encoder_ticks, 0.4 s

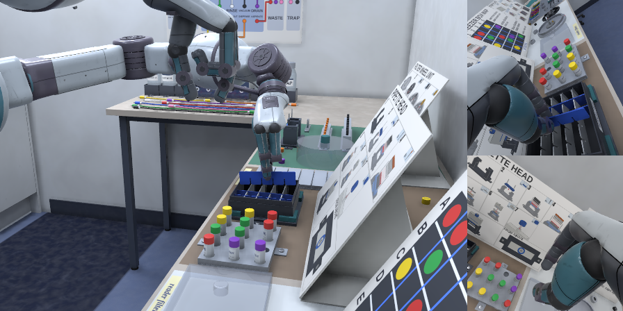R joints 148 21 -80 104 77 -98 82, 688 102 295, 0 0 -100, 100 0 0, 12, tips 22 35 153, 23 81 155, 8 54 93. L joints -39 111 76 94 132 -61 -62, 746 352 83, 9 -12 -99, -24 96 -14, 0, tips 21 -50 153, 25 -67 155, 9 -55 79. Torso joints 282. Camera 906 -564 407, -24 92 -30, 97 25 0
3733,2284,1135,3235,2929,938,2976,12,22,35,153,23,81,155,8,54,93,1609,3316,2913,3113,3549,1348,1340,0,21,-50,153,25,-67,155,9,-55,79,282

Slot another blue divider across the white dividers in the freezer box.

3733,2284,1135,3235,2929,938,2976,12,22,35,153,23,81,155,8,55,93,1603,3328,2907,3097,3561,1333,1344,0,22,-60,150,27,-58,152,9,-55,79,282
